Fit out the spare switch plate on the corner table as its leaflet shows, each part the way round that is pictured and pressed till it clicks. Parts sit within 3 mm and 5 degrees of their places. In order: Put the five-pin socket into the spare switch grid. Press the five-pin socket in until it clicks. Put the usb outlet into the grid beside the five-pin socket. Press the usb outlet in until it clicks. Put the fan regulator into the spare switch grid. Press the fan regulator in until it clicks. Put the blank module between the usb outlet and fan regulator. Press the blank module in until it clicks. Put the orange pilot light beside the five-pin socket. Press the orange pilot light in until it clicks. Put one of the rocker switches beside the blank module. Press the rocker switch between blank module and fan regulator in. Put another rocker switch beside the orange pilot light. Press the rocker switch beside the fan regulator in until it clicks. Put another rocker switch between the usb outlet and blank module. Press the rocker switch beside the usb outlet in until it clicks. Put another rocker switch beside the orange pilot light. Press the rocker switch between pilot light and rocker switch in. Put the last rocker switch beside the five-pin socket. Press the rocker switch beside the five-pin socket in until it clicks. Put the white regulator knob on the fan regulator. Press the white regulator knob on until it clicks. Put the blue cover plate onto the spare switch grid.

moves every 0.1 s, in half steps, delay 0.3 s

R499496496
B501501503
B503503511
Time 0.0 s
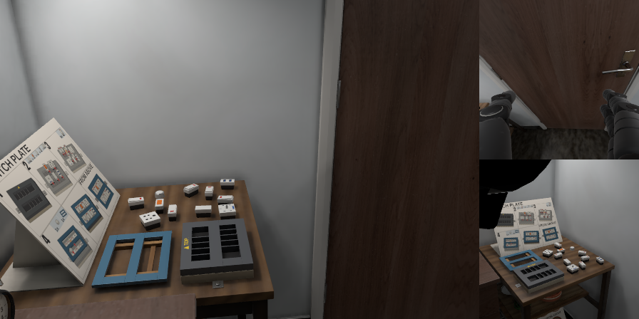C522 R696547512473549582595526516152t500408677i515590678m485590678e807530377

B505507523
B508510534
B510513545
B512517555
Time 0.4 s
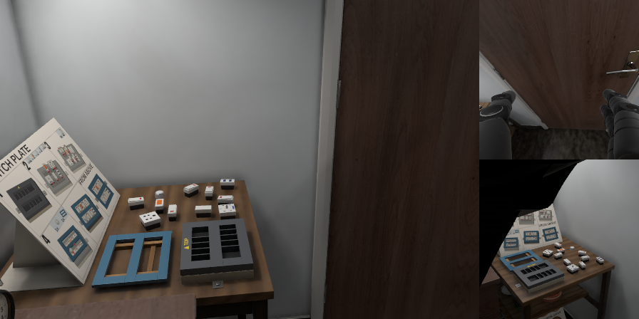C522 R691547513471549582595526518152t500408677i515590678m485590678e805530379

B514520564
B516522571
B517523577
B518524580
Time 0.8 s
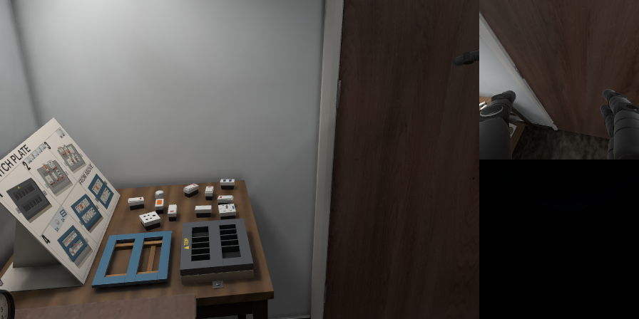C522 R656547522460549577591526531152t500408677i515590678m485590678e790530403

B518525581
R500496496 B518525581
B517525580
B516523576
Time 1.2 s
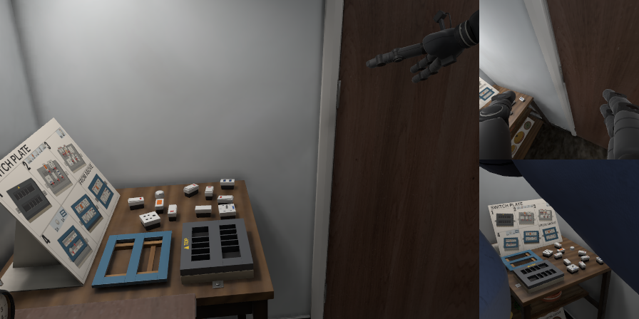C522 R598547526444550566582526551152t500408677i515590678m485590678e756530439

B515521570
B514519563
B513517556
B510514545
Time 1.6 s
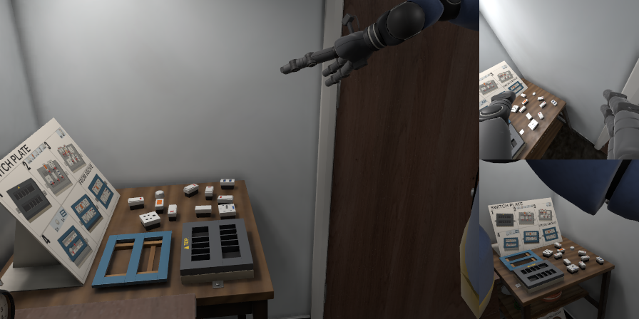C522 R539547517430550552569525568152t500408677i515590678m485590678e713530468

B508510534
B506507523
B503503511
hold
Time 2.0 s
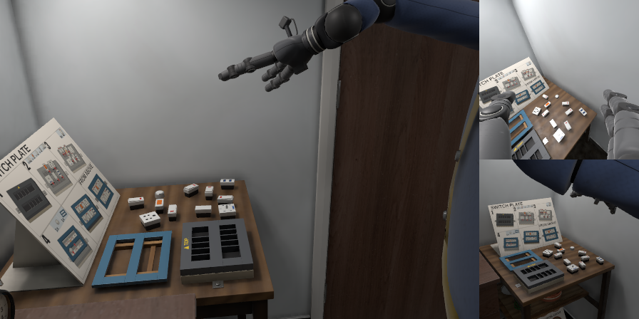C522 R506547505424550542559525577152t500408677i515590678m485590678e679530481

hold
hold
hold
R482512492t500502500i500498500m500498500
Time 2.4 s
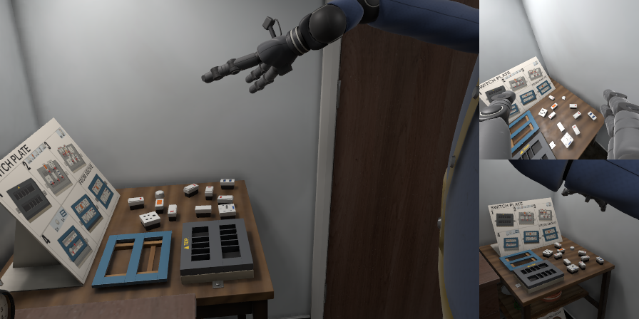C522 R496547500422550538555526579152t500408677i515590678m485590678e670531484

R467530487498502501500t500511500i500489500m500489500
R453546484496502500500t500512500i500488500m500488500
R444552483493502498500t500510499i500489499m500489499e454492531
R447548484493502498500t500508499i500490499m500490499e452462542
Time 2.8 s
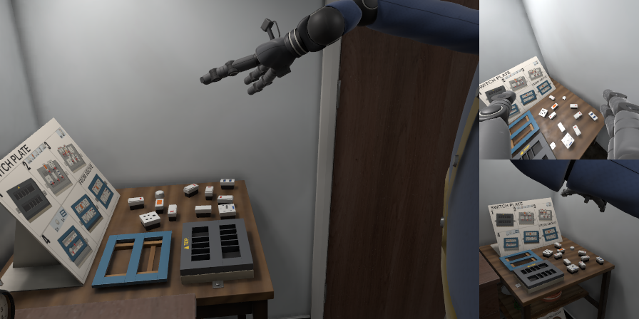C522 R494549499422550538555526579152t500410677i515589678m485589678e669530485

R457540484495502498500t500506500i500489500m500489500e458466536
R466534485494502496500t500506500i500488500m500488500e460500520
R466532485494502496500t500507500i500488500m500488500e459534505
R464534486493502494500t500507500i500488500m500488500e453550501
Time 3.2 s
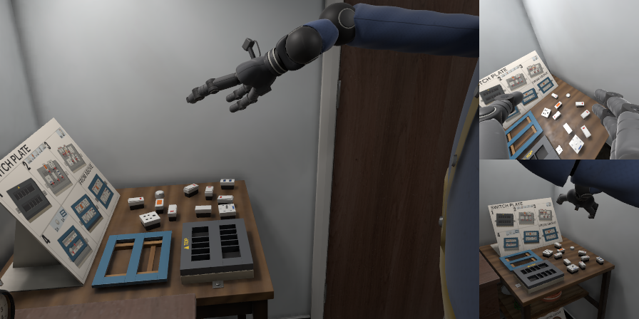C522 R483560497424552538558529576126t500424676i515572678m485572678e659526493

R463538487493502494500t500508500i500488500m500488500e448552499
R461538487493502492500t500508500i500488500m500488500e442552499
R458540486492502490500t500509500i500488500m500488500e437552497
R456542485490502487500t500509500i500488500m500488500e425552499
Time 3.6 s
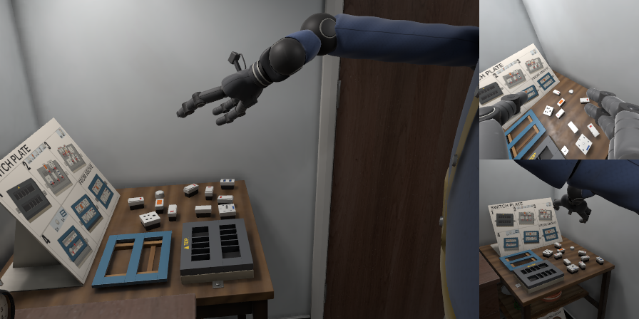C522 R476568495426556537560530574103t500432677i515558678m485558678e649532495

R456546485490504485500t500510500i500488500m500488500e413550497
R453550484489504483500t500510500i500495500m500495500e402550497
R451550485486504482500t500511500i500495500m500495500e393544495
R449552485485506478500t500512500
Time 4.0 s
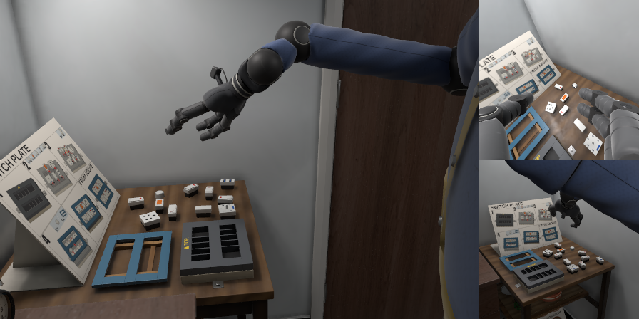C522 R468576493430563535563530572081t500442677i515545678m485545678e634544495

R449554485485506473500t500501500i500498500m500498500
R447558484485506472500t500511498i500490498m500490498
R454550486485506473500t500502500i500499500m500499500
R465536488488506475500t500515497i500491498m500491498e398482508
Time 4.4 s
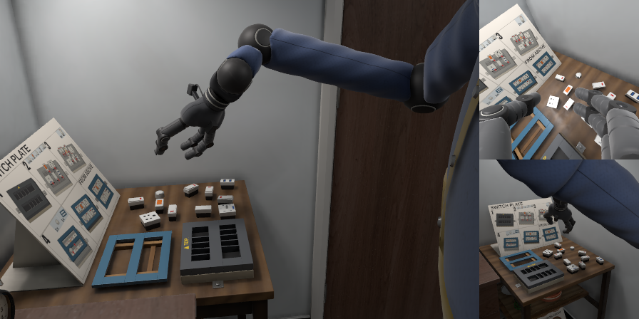C522 R457590491442576530570528566058t500457677i515537678m485537678e612553494

R472528489489504478500t500501501i500505501m500505501e416448526
R476526494492504479500e428426536
R478528493492504479500i500506501m500506501e431424533
R476526494490504480500e429424528
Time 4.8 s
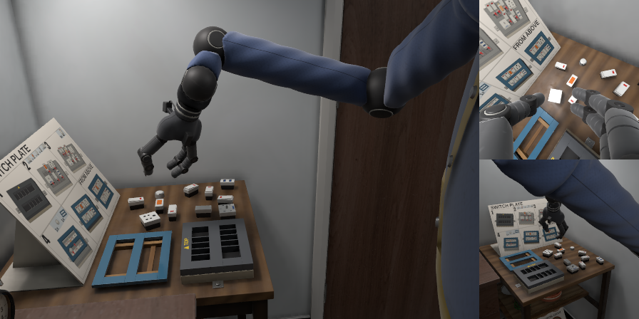C522 R449600488455586524576522561048t500462676i515533677m485533677e587556493

R477528492489504478500t500499500e428432519
R478528493489504478500e426434514
R478528493489504476500e421434507
R478530493489504476500e415434501
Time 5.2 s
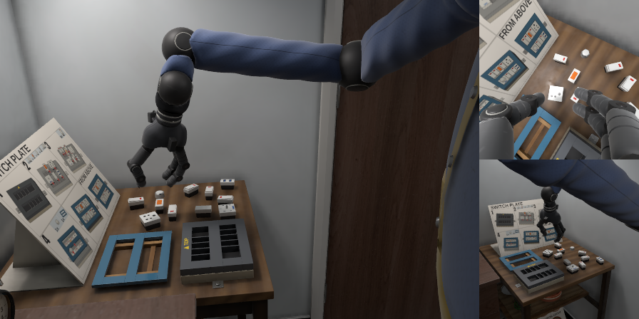C522 R444607487469593520580514558052t500462677i515537678m485537678e572540500

R477532492488504475500e407432493
R479534495487504471500e397436482
R481530496487504473500e400444475
R488522496492504479500e424462476
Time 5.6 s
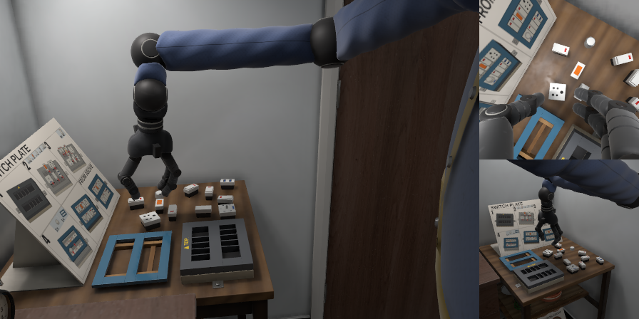C522 R439616486487598512584504554053t500462677i515537678m485537678e555526501

R495510498495504487500e452478482
Re475490490
hold
hold
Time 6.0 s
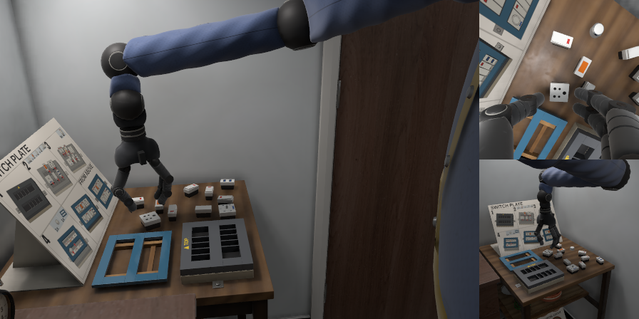C522 R436622486504600504586494551053t500462677i515537678m485537678e537514498

hold
hold
hold
R500496496
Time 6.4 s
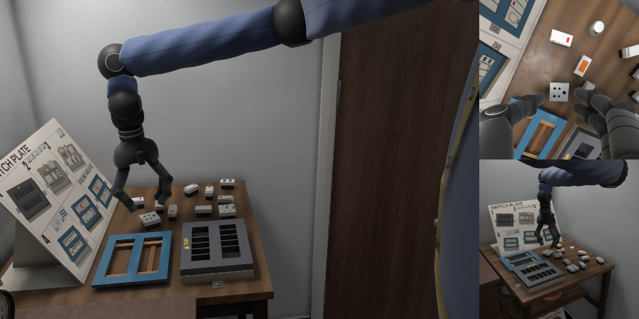C522 R436622486506600503586493551053t500462677i515537678m485537678e534513497

R500494494
hold
hold
hold
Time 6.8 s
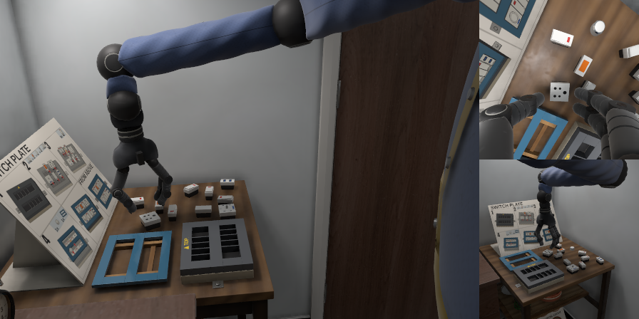C522 R436622485506600503586493551053t500462677i515537678m485537678e534513497

R504510500e493492498
R507524502502500499500e496486500
R507532502e493486498
R504532500e488488496
R503528501e490492495
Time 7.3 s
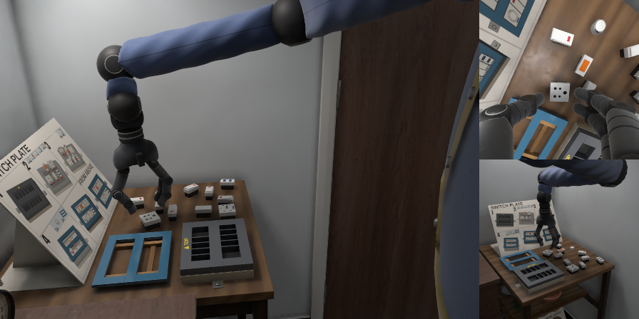C522 R436623485506600503586493551053t500462677i515537678m485537678e533512497

R501526497e489498494
R501516497501500502500e490496495
R501508497e490490497
Re495496498
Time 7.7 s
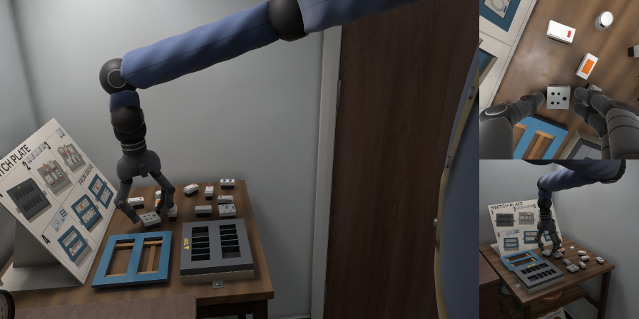C522 R437632486507600504586492551053t500462677i515537678m485537678e531509496

hold
hold
hold
R500498496t500505500i500496500m500496500
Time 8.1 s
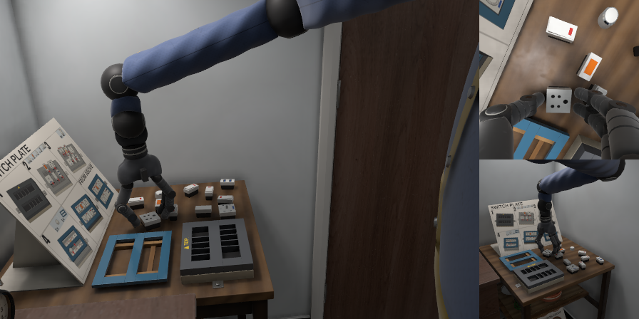C522 R437634486506600504586493551053t500462677i515537678m485537678e530507496

Ri500495500m500495500
Rt500505500i500495500
R500496496t500505500i500495500m500495500
Rt500505500i500495500m500495500
Rt500501500i500499500m500499500
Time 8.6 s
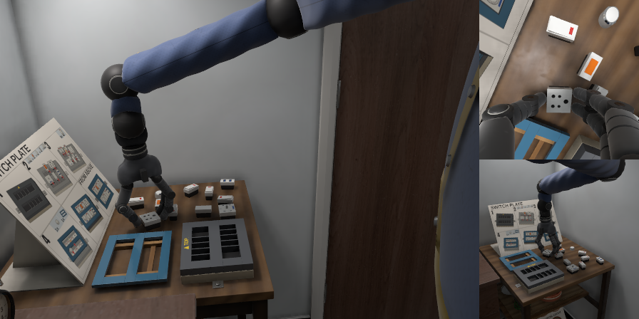C522 R437634486506600504586493551045t500466677i515533678m485533678e530507496

Rt500505498i500497499m500497499
R501494497t500510497i500494498m500494498
R502470499t500513496i500491498m500491498e497482503
R504446499500506500500i500491498e499456509
R510432494501530502500i500490498m500491498e503440514
R522438485501554504500e515448518
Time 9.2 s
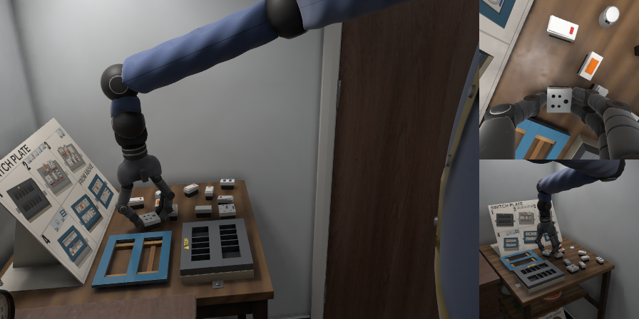C522 R437634486506600504586493551041t500468677i515531678m485531678e530507496

R527456481504568505500e517462515
R529476480502574506500e520480514
R525486482502576506500e524496512
R529492480500574504500e526512511
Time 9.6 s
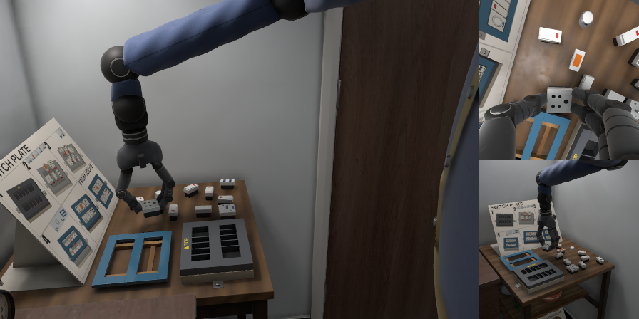C522 R438624485505600504592494538040t500469676i515531678m485531678e533496500

R528494478500574504500
R527494481500574504500e521506509
R527494481501574504500e521492509
R526492479501574504500e518498508
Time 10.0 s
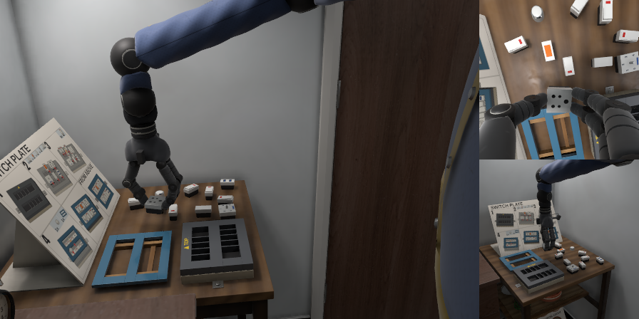C522 R444619481503600503598498479040t500469676i515531678m485531678e539494503

R528496478500574504500e530514510
R528498478500576504500e530518510
R530496482500576504500
R527496481498574505500
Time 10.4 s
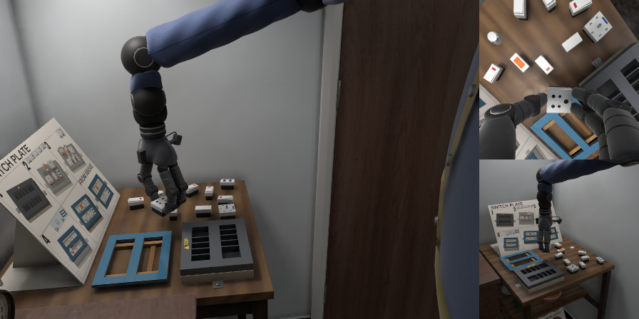C522 R450618477501600503573501432040t500469676i515531678m485531678e544493505

R526496479498574505500
R526496479497572503500
R528498478497574503500e524510506
R527496481497576503500e520490507
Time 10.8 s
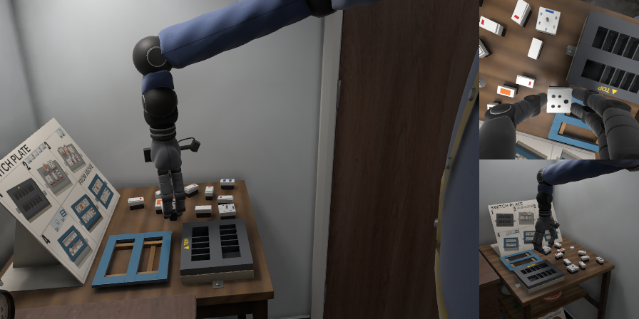C522 R455618474500600502533502406040t500469676i515531678m485531678e551497508

R527496481497574503500e518484508
R527496481497572503500
R529500480495574504500
R528498478495574504500
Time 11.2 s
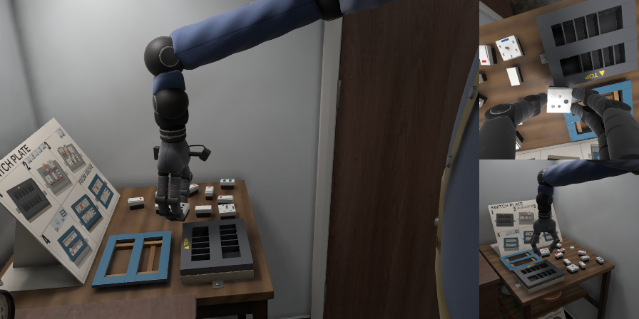C522 R460618470498600501480501402040t500469676i515531678m485531678e556498509

R527498481494574502500
R528498478494574502500e526508505
R525498482494568502500
R521496483496560501500
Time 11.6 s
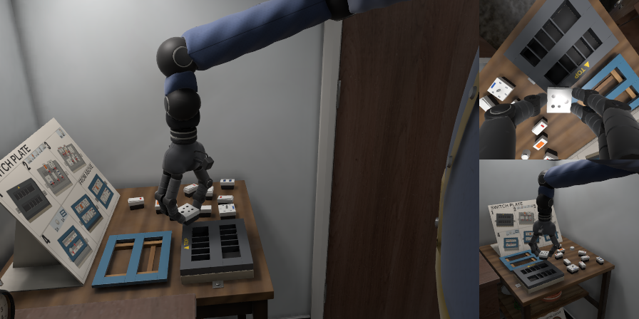C522 R466618467495600500432497426040t500469676i515531678m485531678e562499510

R518498486496546501500
R513498489496530501500
R507498495498516501500
hold
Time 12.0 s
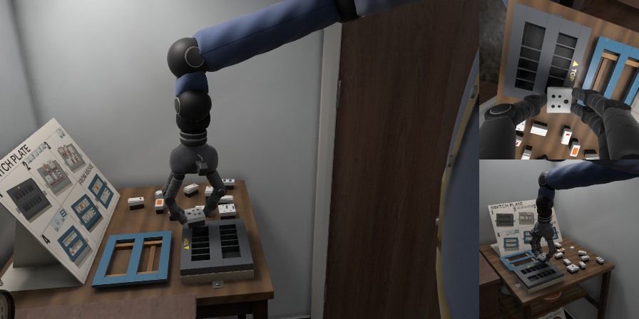C522 R471618463494600500405494469040t500469676i515531678m485531678e567501511

R501496497
hold
hold
hold
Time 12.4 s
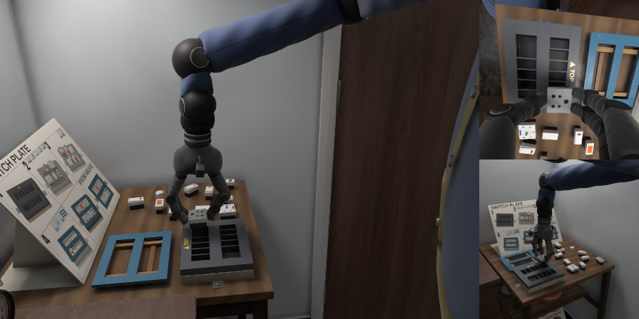C522 R473619462493600499401493489040t500469676i515531678m485531678e568502512

R505504496501502502500
R507512495
R507518495
R503518497500502500500
R501518497
R499516498
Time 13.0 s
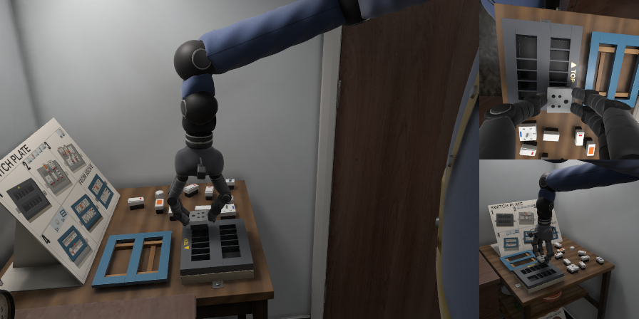C522 R474620461493600499401493489040t500469676i515531678m485531678e569503512

R499514498
R501512497
hold
hold
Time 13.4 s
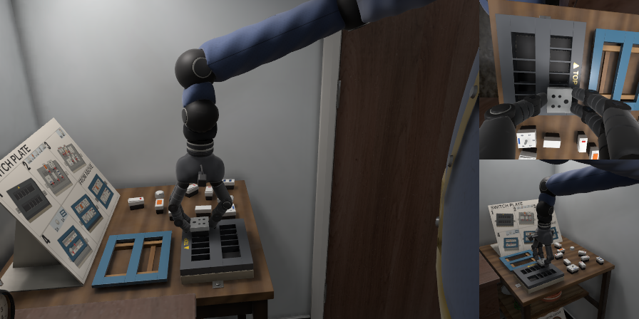C522 R474624461493600499401493490040t500469676i515531678m485531678e569505511

R501502497
hold
Rt500508498i500493498m500493498
R500500496t500503499i500497499m500497499
Rt500499500i500501500m500501500
Rt500498500i500502500m500502500
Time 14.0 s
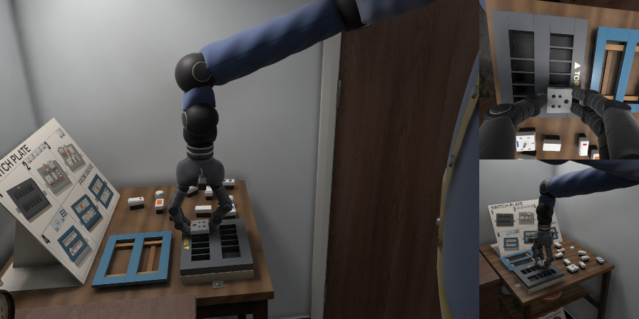C522 R474626461493600499401493490039t500469676i515531678m485531678e569506511

Rt500497500i500503500m500503500
Ri500502500m500502500
R503498497
R503492497t500497501
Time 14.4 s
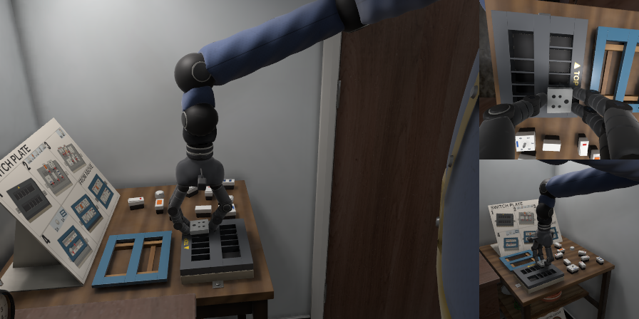C522 R474626461493600499401493490043t500468676i515533678m485533678e569506511

R501484497t500497501m500499500
R501472497
R506466498500500496500e495478504
R516470498501500487500e467468498
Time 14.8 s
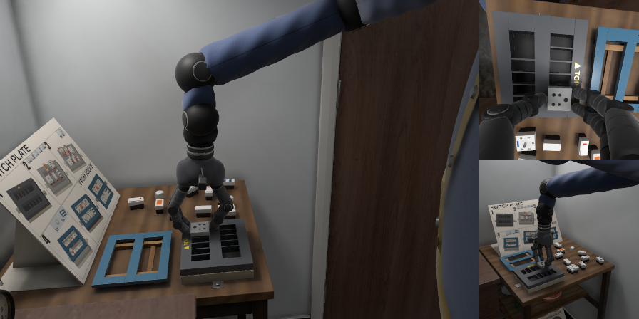C522 R474625461493600499401493490047t500466676i515535678m485535678e569506511

R526478501503498475500e441458493
R530488501505498470500m500501500e429454489
R529494502505500470500e428460485
R520502501503500480500e448472488
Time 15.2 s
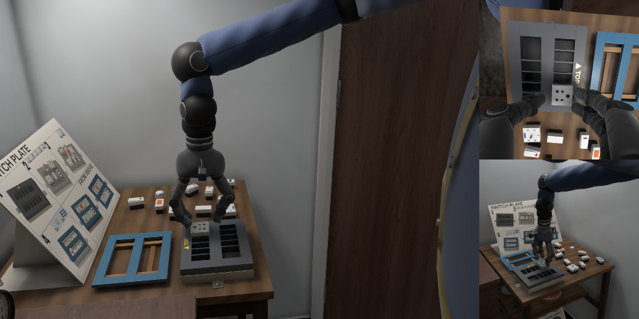C522 R476620461499600500401499490047t500465676i515535678m485534678e567502511

R509506501e474484493
R504510500e486486497
R501510497e486486497
R500514496e486490497
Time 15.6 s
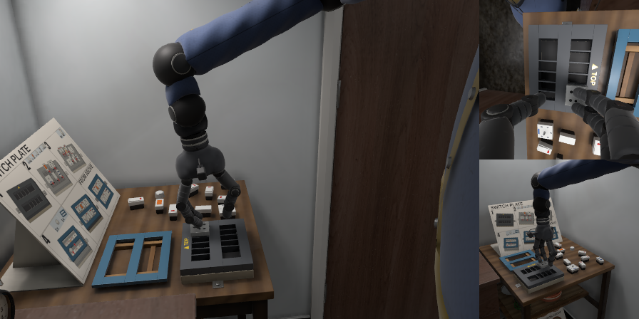C522 R482620462515599502402515490048t500465676i515535678m485535678e555493509

R499514496e488494496
R501518497e488496496
R504520499e485496495
R506520498i500505502m500504502
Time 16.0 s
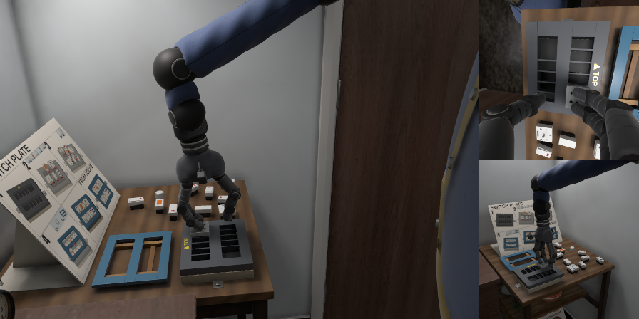C522 R481622462515599502402515490045t500465676i515532677m485532677e552490509

Ri500507503m500506503
Ri500508503m500507503
Ri500509504m500508504
R507514497t500497500i500513504m500512504
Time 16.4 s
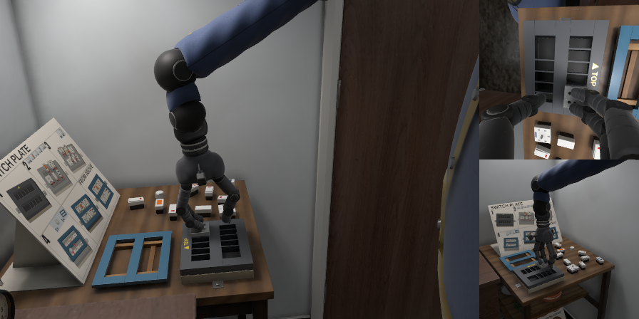C522 R481623462514599502401514490043t500465676i515530676m485530676e550487508

R507494497i500514504m500513504
R505470502i500515504m500514504
R502448527501502497500i500513502m500512502
R504438559503504501500i500500499m500500499
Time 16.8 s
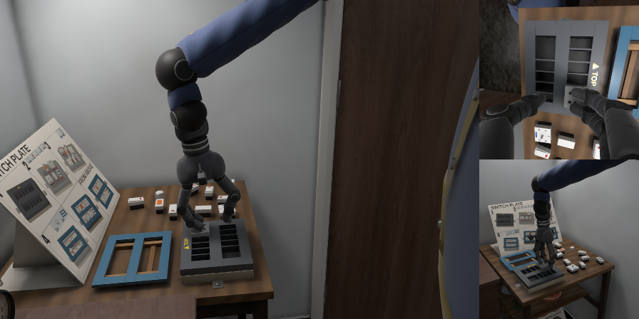C522 R481623462513599501401513489044t500464676i515531676m485531677e551487509

R508456587501506504500i500494498m500494498e561472519
R511482601500506504500i500493498e556486517
R510502603500506504500m500496499e554496513
R507510607500506506500e547502512
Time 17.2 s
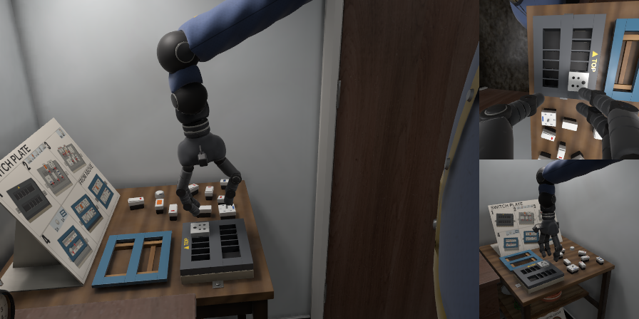C522 R482614471513599502401513491059t500462676i515543679m485542679e556483511

R506512605503506507500i500499500
R508514604503506507500
R506512605501506508500
R508516604500506506500e529510504
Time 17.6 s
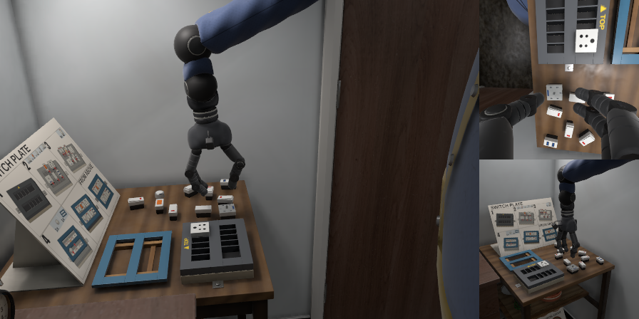C522 R484615493510600500401510496054t500462676i515538678m485538678e568481514

R508516604500506506500e516508502
R506516605503506507500e518510502
R507514596503506507500e513512501
R507512583502506506500e508514499
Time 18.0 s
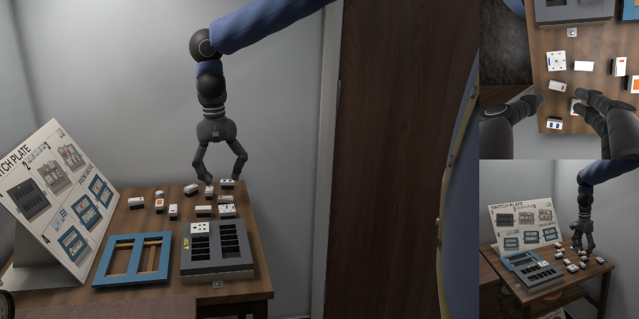C522 R485618516505600500400505500053t500462676i515537678m485537678e576482515

R504506565502504506500e502510499
R503506542501502504500e499512498
R504500520e493506498
hold
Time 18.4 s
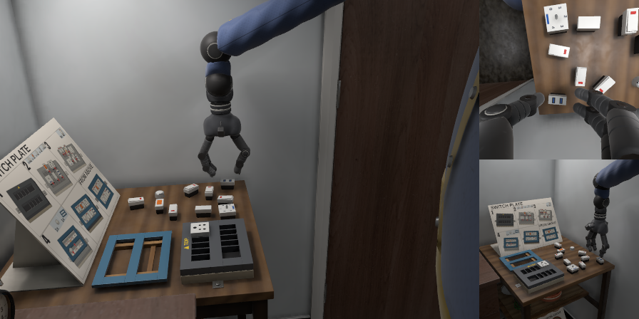C522 R486622536501600500400501504053t500462676i515537678m485537678e579484515

hold
hold
hold
hold
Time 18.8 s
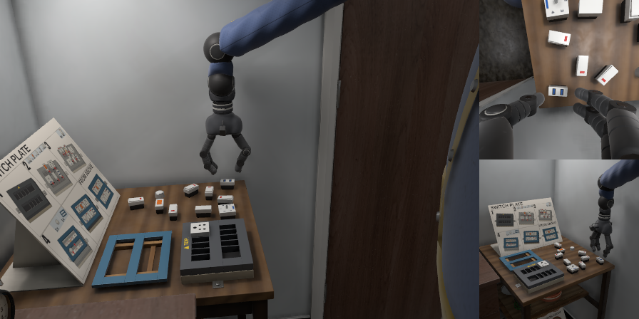C522 R486623540500600500400500505053t500462676i515537678m485537678e579484515

hold
R499494498
hold
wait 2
R505518496
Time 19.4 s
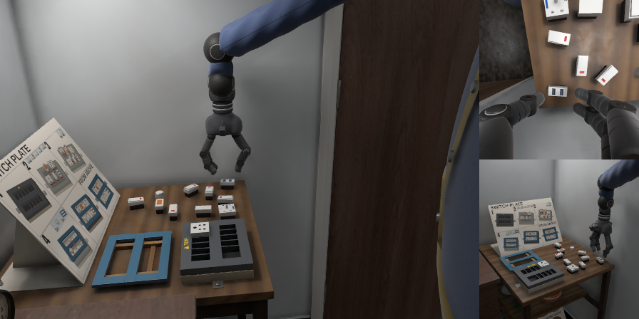C522 R486623540500600500400500505053t500462676i515537678m485537678e579484515

R507538495
R507546495
R503540497
R501530497
R500518496
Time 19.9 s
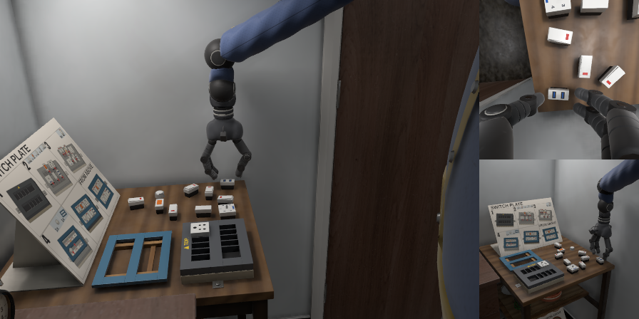C522 R487627540500600500400500505053t500462676i515537678m485537678e578486515

R501504497
hold
hold
hold
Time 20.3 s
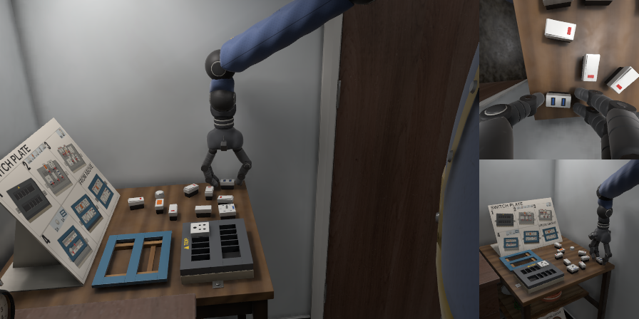C522 R487634539500600500400500505053t500462676i515537678m485537678e576490515

Rt500504500i500496500m500496500
R504498499498500501500t500505500m500495500
Ri500495500m500495500
R502496499t500504500i500496500m500496500
Ri500498500
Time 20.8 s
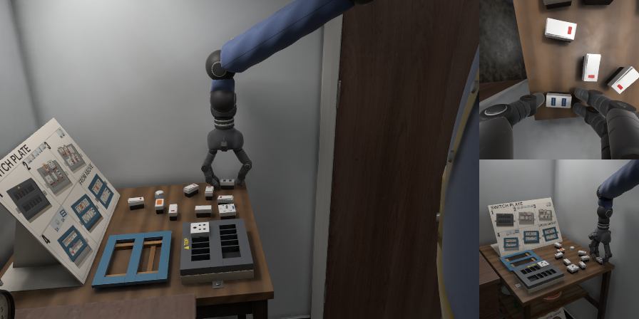C522 R487634540500600500400500505053t500462676i515537678m485537678e576490514

Ri500498500
Rm500498500
R501492497t500505499i500497500m500495499
R500470496t500507498i500496499m500494498
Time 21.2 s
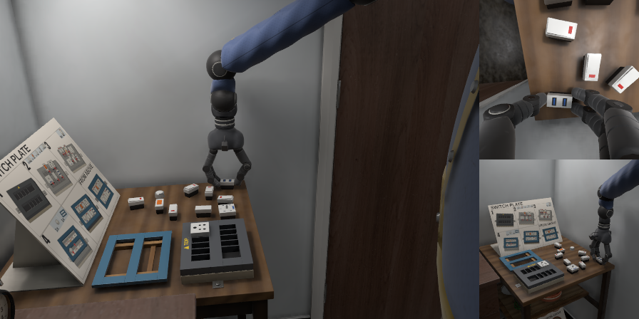C522 R487634540500600499400500505042t500467677i515532678m485532678e577490515

R501446487e508474503
R503436454502498499500i500495499m500494499
R502440418502496499500t500506499
R506458395500494500500
